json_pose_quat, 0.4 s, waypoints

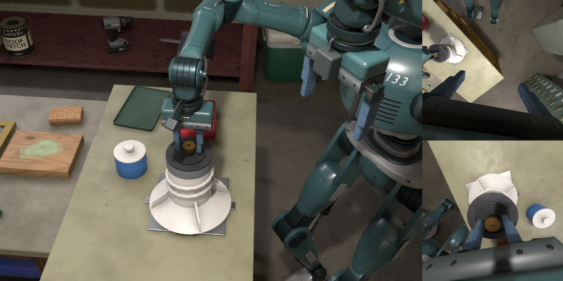R 535 -137 213, -1 1 -100, 79 -61 -1, 39. L 463 198 532, 0 0 -100, 0 100 0, 110. Base. Camera 924 593 1002, -38 -62 -68, -86 51 1
{"right": {"position": [0.535, -0.137, 0.213], "rotation": [0.005, -0.899, -0.439, 0.001], "gripper": 0.039}, "left": {"position": [0.463, 0.198, 0.532], "rotation": [0.001, -0.001, 1.000, -0.001], "gripper": 0.110}, "base": [0.000, 0.000, 0.000]}

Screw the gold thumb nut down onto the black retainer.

{"right": {"position": [0.535, -0.136, 0.213], "rotation": [0.003, -0.613, -0.790, 0.000]}}
